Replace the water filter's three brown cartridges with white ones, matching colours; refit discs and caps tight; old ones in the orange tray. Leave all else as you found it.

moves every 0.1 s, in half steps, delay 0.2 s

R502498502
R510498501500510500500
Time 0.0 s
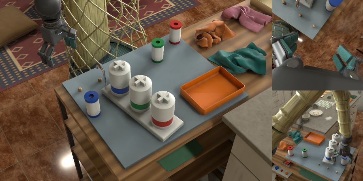C547 R423732503500600499441500419112e420560543

R522494500500526500500
R542490499502550502500
R560488499502574502500
R576486500500590500500
R582484500498598500500
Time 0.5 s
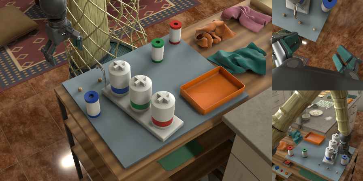C547 R429730503500600500421500438112e427560543

R582482498500600500500
R582484498500602500500
R584484499500602500500
R582486498500600500500
R582486498500600500500
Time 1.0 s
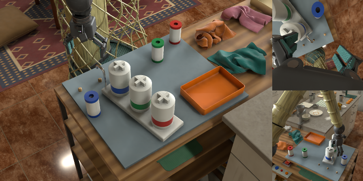C547 R451726502500600500404500527112e458559550

R582488498500600500500
R576492500500592500500e626538560
R566496499500580500500
R546502498498558500500
R524508500498534500500
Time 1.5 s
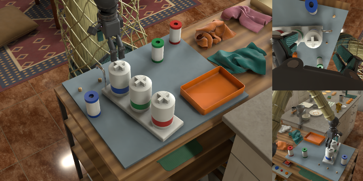C547 R473724502500600501463499593112e494566565

R506510498500516500500
R500512500
R500508500
hold
hold
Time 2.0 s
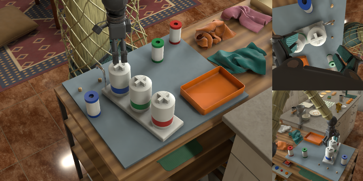C547 R478726502500600500485500599112e505572569

R500500502
hold
hold
hold
hold
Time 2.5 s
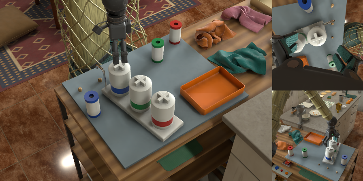C547 R478726502500600500485500599112e504573569

hold
hold
R500498502
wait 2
R500500500500500500485
R500510500500504500500
R500522498500512500460
R500534496500520500462
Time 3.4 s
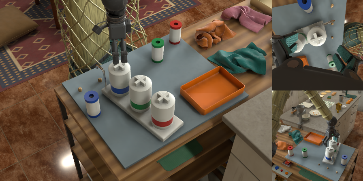C547 R478726502500600500485500599106e504573568

R498542496500524500500
R498546500500516500500
R500540500498506500500e502528478
R500530500e499520484
R500518502500500500473e497512488
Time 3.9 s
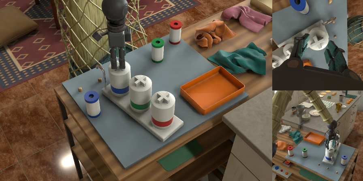C547 R478736501500600501500499600060e506580564

R500508502e498506494
Re500500498
hold
R502502502500492500500
R502502502500452498500
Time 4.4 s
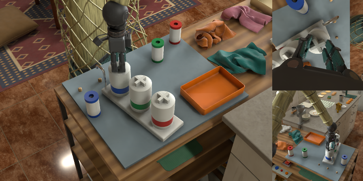C547 R478740501500600500501500600044e506583561

R500500502500410498500
R500500502500386498500e429466464
R500500502502380498500
R502500502502380498500
R502500504502380498500
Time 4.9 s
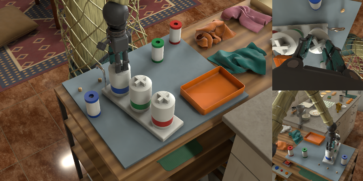C547 R478740501499600500448500586044e497578557

R502500504502378498500
R502500504504380498500
R502502504504380498500
R502502504504380498500
R500502504504380500500
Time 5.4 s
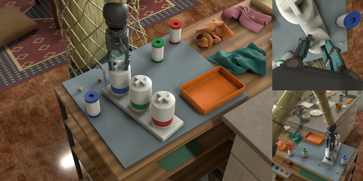C547 R478740501499600499400499490044e477571548

R500502502504382500500
R502502502504380500500
R502502502504380500500e448504478
R500502502504380500500
R502502502504382500500
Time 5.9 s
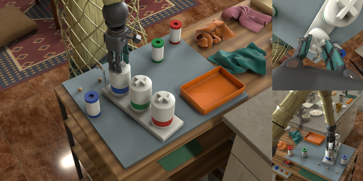C547 R478740501500600498465498406044e462570542

R502502502504380502500
R502502502504380502500
R502502502504380500500
R502502502504384500500
R502502502502408500500
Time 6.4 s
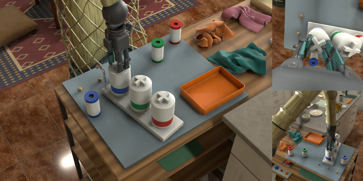C547 R478739501500600499569499427044e447571537

R502502502502436502516
R502502502502466502500
hold
hold
R500498500502504500500
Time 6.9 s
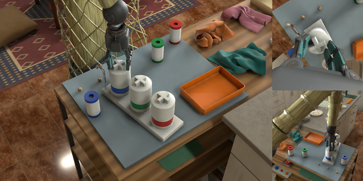C547 R478740501500600499600500492061e433575532

R500498500500526500500
R502498502500554500500
R502498502500584500500
R500498502500606500500
R500500502500614502500
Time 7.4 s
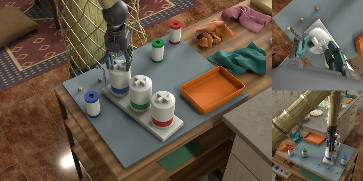C547 R478740501500600500596500473060e436574533

R500500502500616502500
R502498500500614502500
R500498500500614500500
R500498502498616500500e560496523
R498500502500614502500
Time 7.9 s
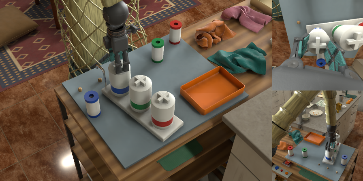C547 R478740501500600500525500403060e453571538

R500500502500614502500
R502498500500616502500
R500498502500616500500
R500500502500614500500
R500500502500616500500
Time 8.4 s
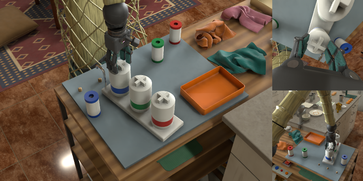C547 R478740501500600500426500433060e468570544

R500500500500616502500e570512530
R502498502500614502500
R502498500498614502500
R500500502500616502500
R498500502500616500500
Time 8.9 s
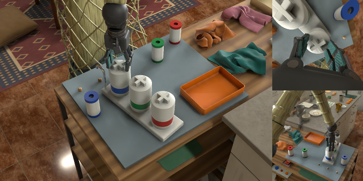C547 R478740501500600500406500534060e484573551

R500500500498614500500
R500500500500610500500e573536536
R502498500500588500500
R502498500500562502500
R498500502500532502500
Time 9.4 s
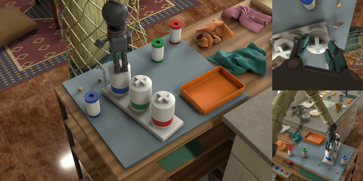C547 R478740501501600500494500600060e506582562

hold
hold
hold
R502498502500500500473
hold
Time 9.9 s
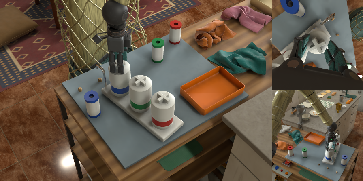C547 R478740501500600500515500599060e509584563

hold
hold
R500500502500494500500
R500500502500472500500
R500500502500444498500
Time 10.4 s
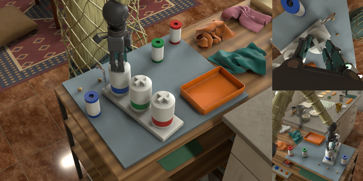C547 R478740501500600500515500599044e509584563

R500500502500414498500
R500500502500394498500
R500500502502384498500e427468464
R500500502502380498500
R500500502502380498500
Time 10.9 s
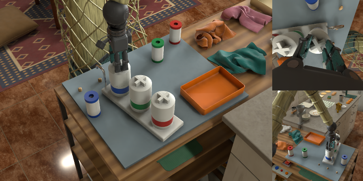C547 R478739501499600500447500585044e495576556

R500500502502382498500
R502500502504382498500
R502500502504382498500
R502500502504382500500
R502500502504382500500
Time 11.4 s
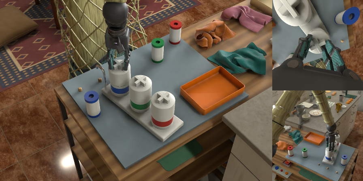C547 R478739501500600499400500500044e479571549

R502500502504382500500e448498476
R502500502504382500500
R502500502504384500500
R502500502504382500500
R502500502504382500500
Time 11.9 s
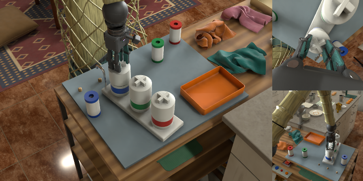C547 R478739501500600498455499411044e464569543

R502500502504388500500
R502500502504410500500
R504500502504438500516
R504500502504466500500
hold
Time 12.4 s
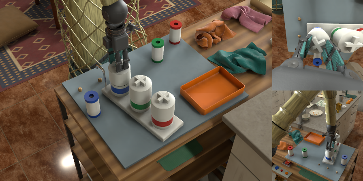C547 R478739501500600499553499415044e449570538

hold
R500500502500508500500
R500500502500538502500e531496510
R500498502500572502500
R500498502500598502500
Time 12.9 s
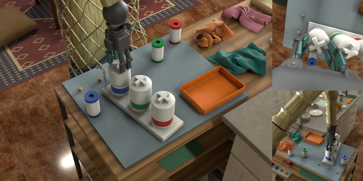C547 R478739501500600500564500423060e446571536

R500498502500612500500
R500500500498618500500
R500500500500618502500
R500500502500618502500
R500498502500618500500e560502525
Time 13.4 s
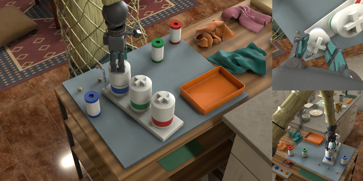C547 R478739501500600500469500405060e462570542

R500498502500618500500
R500498500500618502500
R502498500500618502500
R502500502500618502500
R500500502498618502500
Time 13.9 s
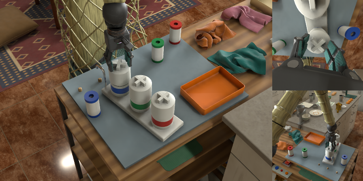C547 R478739501500600500403500476060e476571548

R500500502498614500500
R500498500500592500500
R500498500500562500500
R500500500500532500500
hold
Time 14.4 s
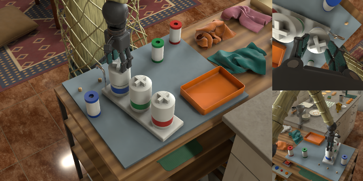C547 R478739501500600500430500571060e493575555

hold
hold
R502498502500500500473
hold
hold
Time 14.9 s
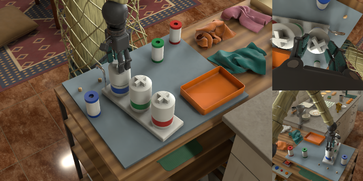C547 R478739501500600500440500580060e495576556

hold
R500500500500492500500
R500500502500450500500
R498500502500404500500
R498500500500384500500
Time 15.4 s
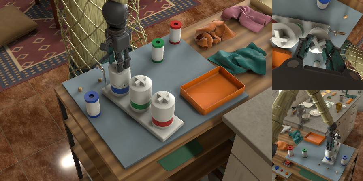C547 R478739501500600500435500576044e492575555

R500500500500380498500
R500500500500382498500
R502500500502380498500
R502500500502382498500
R502500500502380498500e442496475
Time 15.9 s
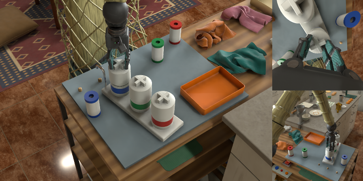C547 R478739501499600500402499479044e474570548

R502500500502380498500
R504500500502380498500
R504500500504382498500
R504500502504382498500
R504500502504380498500
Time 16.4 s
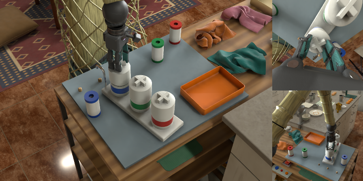C547 R477739501499600499476499403044e460569542

R504500502504380500500
R504500502504382500500
R504500504504382500500e428516472
R504500504504382500500
R504500504504384500500
